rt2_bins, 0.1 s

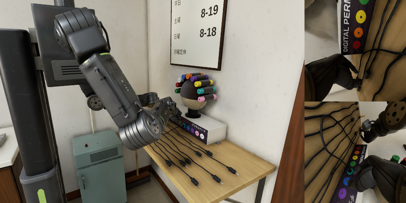R 541 -33 70, 65 -19 -73, 28 96 0, 9, tips 15 24 104, 13 54 105, 6 36 57, -8 35 50, -18 34 46. L 534 208 43, -2 68 -73, -100 -3 0, 9, tips 12 -24 105, 13 -54 105, 5 -37 62, -8 -34 56, -18 -33 50. Base. Camera 44 -704 444, 43 86 -29, 89 -45 -2

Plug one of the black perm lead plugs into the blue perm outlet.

0 128 119 128 128 128 114 226 128 128 128 128 128 128 128 128 129 128 128 129 128 128 128 128 128 128 128 128 128 225 128 128 128 128 128 128 128 128 128 128 128 128 128 128 128 128 128 128
